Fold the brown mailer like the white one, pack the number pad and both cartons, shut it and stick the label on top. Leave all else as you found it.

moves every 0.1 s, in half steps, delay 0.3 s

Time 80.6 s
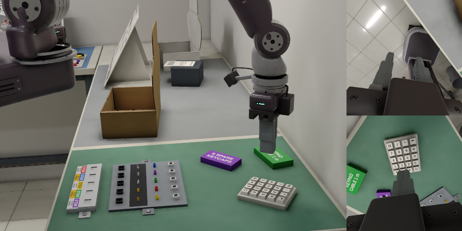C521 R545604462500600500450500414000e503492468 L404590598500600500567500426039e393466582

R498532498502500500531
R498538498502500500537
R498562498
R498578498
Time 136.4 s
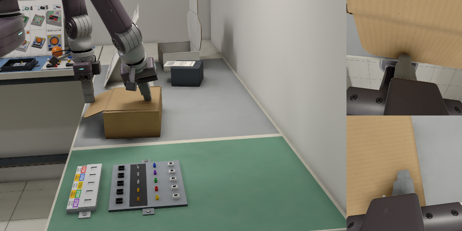C521 R478608570516586548598482499000e431501539 L431616584504600500500500400000e415491592

R549488545500498516500
R561500556499498522500
R561508554499500520500
R544534540500500514500
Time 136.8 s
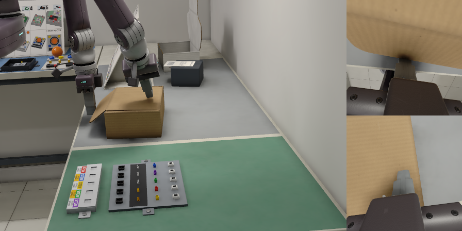C521 R480605571515587547599484499000e431500540 L432625584503600501500501400000e417499591

R524556523501500508500
R493548509
R472524504 L500496500
R474504502 L510480499
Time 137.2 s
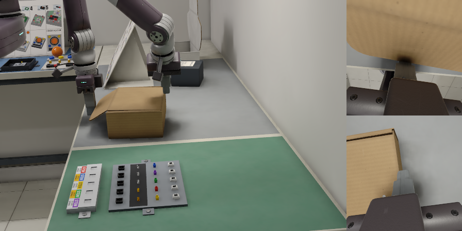C521 R492608582502588547600498500000e436517545 L432624584503600500500500400000e417499591

R482502501 L524460498
L534450499
L536448499
Re498506500 L536448499e508460513
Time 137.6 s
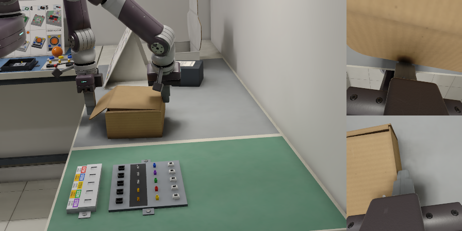C521 R491614583501588547600499499000e436521546 L432623584503600500500500400000e417498591

L538450498
L546466499
R492504501500500502500 L550486499
L535506501
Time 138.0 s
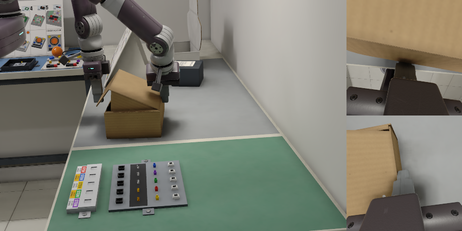C521 R490614583501588547600499499000e436521546 L439613584503600500500500400000e419489594

R496504501 L514520500
R508504501 L504518499
R520504501
R518504499
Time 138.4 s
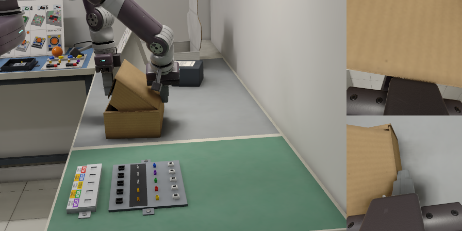C521 R490614583501588547600499499000e436521546 L448609584503600500500500400000e421488596

R510500499
R502498500
hold
hold
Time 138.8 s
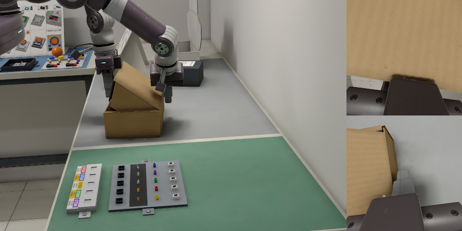C521 R493615583500588547600500499000e436527546 L448610584504600500500500400000e422489596

hold
R502456500
R501418496
R486414476499500496500
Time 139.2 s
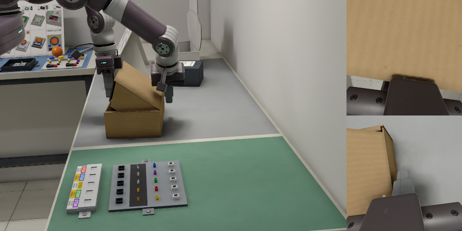C521 R493615583500588547600500499000e436527546 L448610584504600500500500400000e422489596

R467438452499502492500
R459448439501502490500
R454454438501502492500
R444468450499502494500
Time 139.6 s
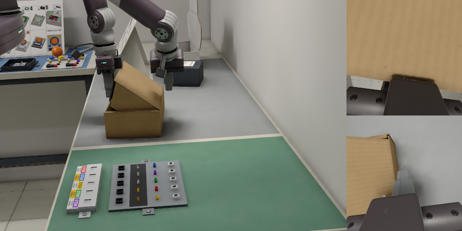C521 R493603581502588547600499499000e435514545 L448610584504600500500500400000e422489596

R436490465
R447512482498500498500
R463528493
R478528501
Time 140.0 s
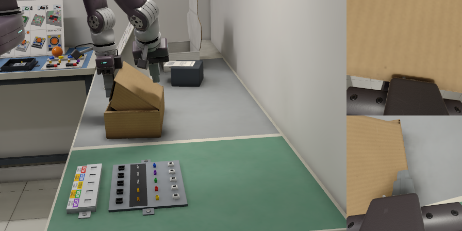C521 R483594570509588547600492497000e430494538 L448610584504600500500500400000e422489596

R486522502
R486520502
R486524502 L498508500
R486530502 L488496502
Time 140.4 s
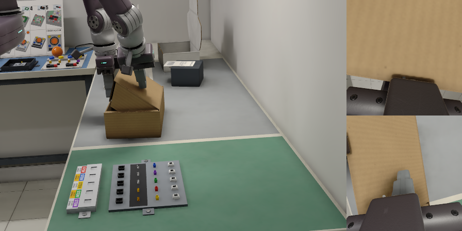C521 R475598567510588547599490497000e428492537 L448610584504600500500500400000e422490596

R488534502 L476482502
R488536500 L462462504500502500500
R488532500 L454452505500506500500
R490526499 L466466503
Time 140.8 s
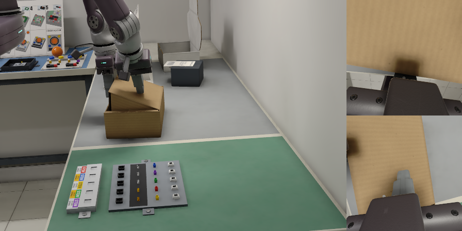C521 R473602567509588547600491497000e429494537 L447610584503600500500500400000e421489596

R494518501500500500500 L484486502
R496512501
hold
hold
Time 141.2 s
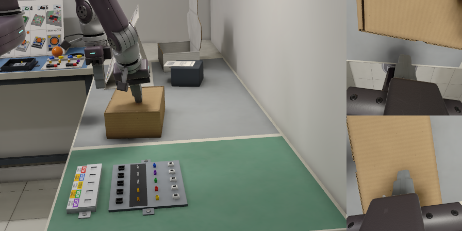C521 R471609567509588547600491497000e430499538 L440603584504600500497500400000e416481596

hold
R495478493 L509496519495488497500
R493450483 L519494536493478493510
R498444472 L520492538492478489507
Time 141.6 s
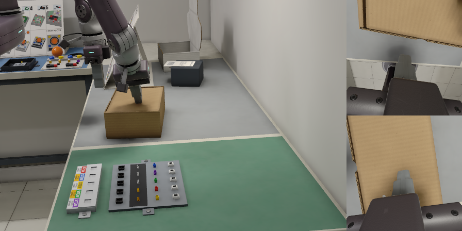C521 R471609567510588547600491497000e431499537 L440603584503600500497500400000e416481596

R493464465 L513494530492484487500
R492476461 L512494525494486485500
R494480460 L513494522494486485500
R494482460 L513494522494486487500
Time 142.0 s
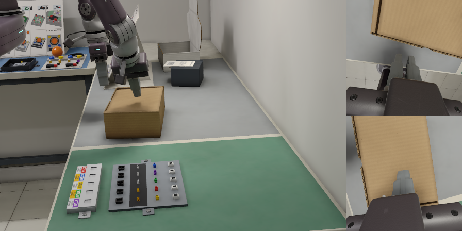C521 R471602564509588547600491497000e428493535 L443602590508600497509496400005e417480601

R494482460 L514496526494486485500
R494480462500502500500 L514496526494486485500
R493482465 L512494527494486485505
R495488477 L514494524494486485500
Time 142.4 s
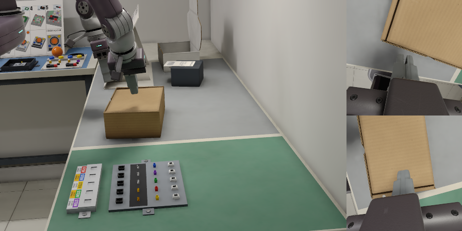C521 R469598556509588547600491497000e427489530 L446601594518598493518490402004e416478605

L514496524494486487500
L514494524494486485500
R498500502 L514494524494486485500
L512494525494486485500
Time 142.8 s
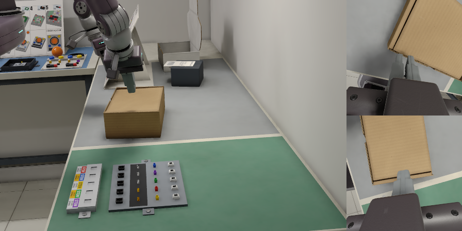C521 R468595549510588547600491496000e425486525 L449600599530595491526483405008e417478609

L512494525494486485500
L512494525494486485500
L516494528496484484503
L520492538500478486500
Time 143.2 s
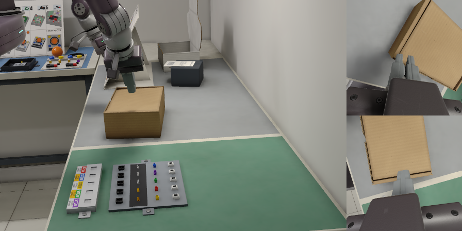C521 R469595549509588547600491496000e425486525 L453599604540591490533475409008e417479613

L521492547506472487500
L522490553508468487500
L522492555508466487503
L522494555506466485500
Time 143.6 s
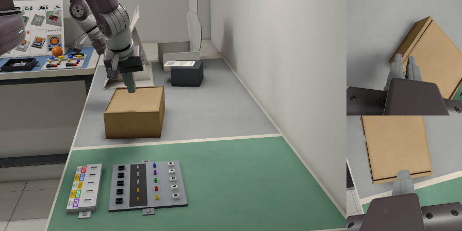C521 R468595549509588547600491496000e425486525 L456598611550586493541469414011e418480616

L522498553506466483500
L522502553505466481500
L522504553503466479504
L520508552503468477500
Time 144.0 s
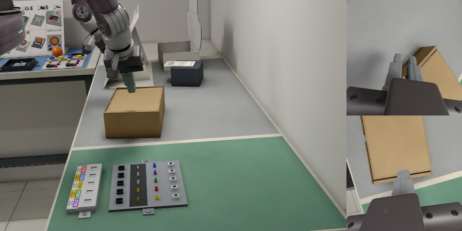C521 R468595549510588547600491496000e425486525 L461597622558581510557468425014e419482617

L519512550503468477500
L521514549500468476500
L521514547498468474503
L514512540498474476500
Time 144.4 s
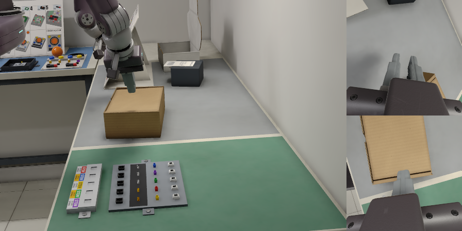C521 R469595549510588547600491496000e425486525 L466598633565572526568460439018e422488619

L511510531499482480500
L510508525499486482500
L507506523498486484500
L507506523498486484500
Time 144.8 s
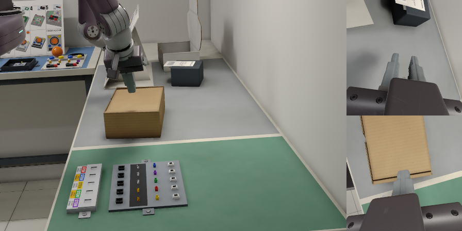C521 R469595549510588547600491496000e425486525 L471601642569561540572448454021e426497620

L510506525498486484503
L510506525497486482500
L509506523497486482500
L507506523497488482500
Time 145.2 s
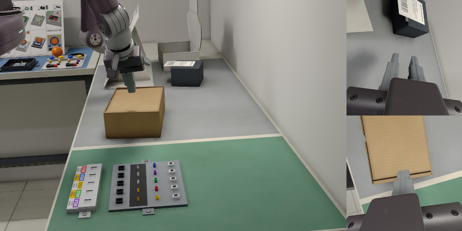C521 R468595549510588547600491496000e425486525 L473603648571553546570439462021e428504621

L507506523495488482500
L508506525495488481500
L507506523495488481503
L507506523497488480500
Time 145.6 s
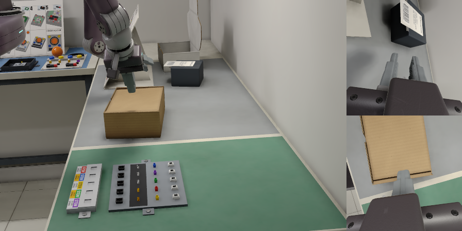C521 R469595549510588547600491496000e425486525 L475604653572545552565430470024e429510622

L507506523495490481500
L507506523495490479500
L507506523495490479500
L507506523495490479500
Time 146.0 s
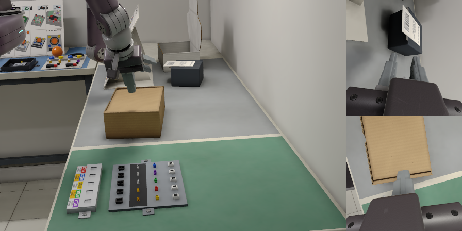C521 R469595549510588547600491496000e425486525 L477606658573537557557421478027e430517624

L507504523495490479500
L507504523495490477500
L507506523495492477503
L507506523493494477500
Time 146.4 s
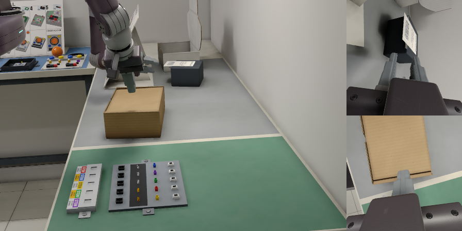C521 R469595549510588547600491496000e425486525 L480608663574528561546412485027e431523627

L507506523493494477500
L507506523495492477500
L507506519495494479500
L504502512496496486500
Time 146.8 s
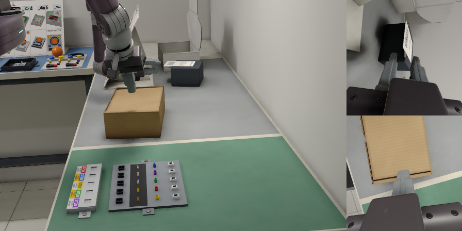C521 R469595549510588547600491496000e425486525 L482609668574519565531405492027e430531629

hold
L498496500500500498500
hold
L498498500
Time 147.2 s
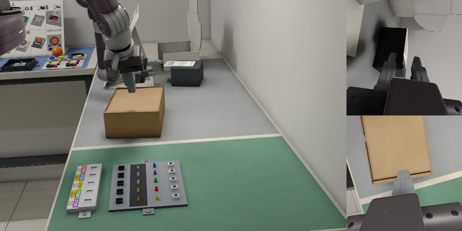C521 R469595549509588547600491496000e425486525 L483611672573511568518402496030e430537631

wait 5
L496496501
hold
hold
hold
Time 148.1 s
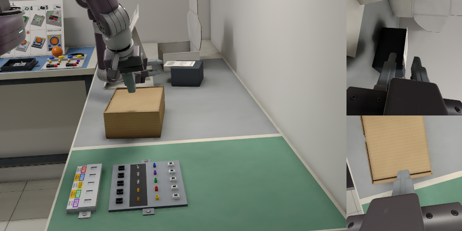C521 R469595549509588547600491496000e425486525 L483611672573510568517401497030e430537632

L515502522502490500500
L529506544502484500500
L531506544502486500500
L525502531
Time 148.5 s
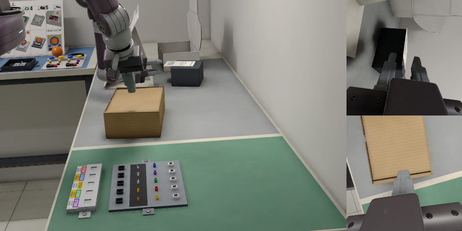C521 R468595549509588547600491496000e425486525 L483610672573510568517402497030e430537632

L513498516
L503496506
hold
L498498498500500500470
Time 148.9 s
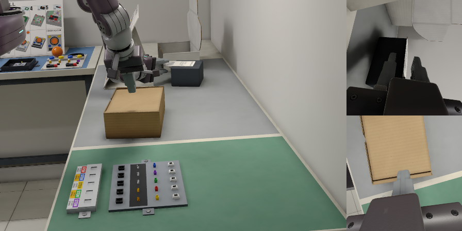C521 R469595549509588547600491496000e425486525 L490612681567509574517402497030e430541634

hold
hold
hold
hold
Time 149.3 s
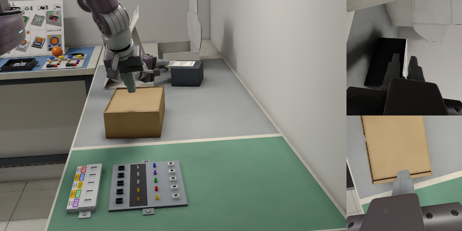C521 R468595549509588547600491496000e425486525 L490611681567509574517401496005e431541635

hold
hold
L492496501
L488484502
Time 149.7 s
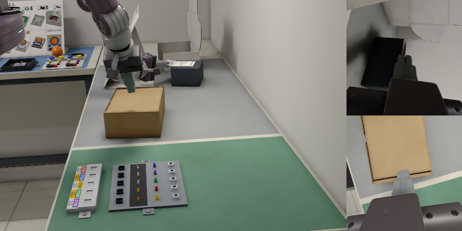C521 R468595549510588547600491496000e425486525 L490610681567507574515401497000e431541635

L484472502
L484464500
L486464500
L488466498
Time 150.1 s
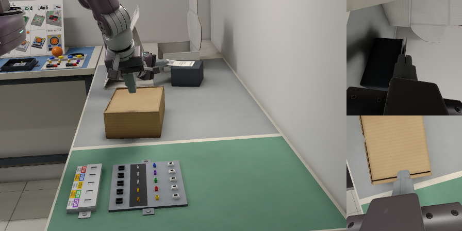C521 R469595549509588547600491496000e425486525 L489609681567509574517401497000e431539635

L491460491
L489454483
L490454471
L488460461
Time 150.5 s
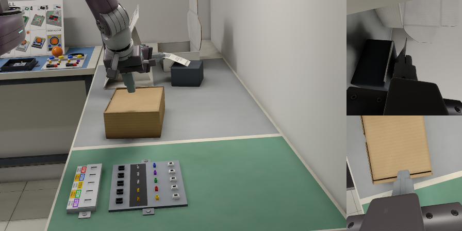C521 R468595549509588547600491496000e425486525 L486602681567509574517402497000e431531636

L487468455
L487476455
L492486471
hold
